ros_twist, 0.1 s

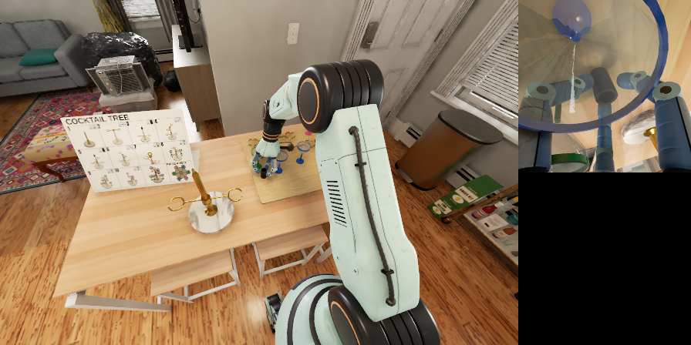R 504 34 941, -21 19 -96, -73 62 28, 33, tips 0 -23 147, 22 12 147, -22 13 147. Base. Head -16 52. Camera 42 189 1550, 59 -17 -79, -27 -96 0

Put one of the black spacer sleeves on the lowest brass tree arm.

twist: {linear: {x: 0.000, y: 0.000, z: 0.000}, angular: {x: 0.00, y: 0.00, z: 0.00}}
gripper: {position: 0.017}
thumb: {thumb_x: 0.000, thumb_y: 0.010, thumb_z: 0.001}
index: {index_x: 0.000, index_y: 0.000, index_z: 0.000}
middle: {middle_x: 0.000, middle_y: 0.000, middle_z: 0.000}
cmd_vel: {linear: {x: 0.000, y: 0.000}, angular: {z: 0.00}}
head: {pan: 0.00, tilt: 0.00}
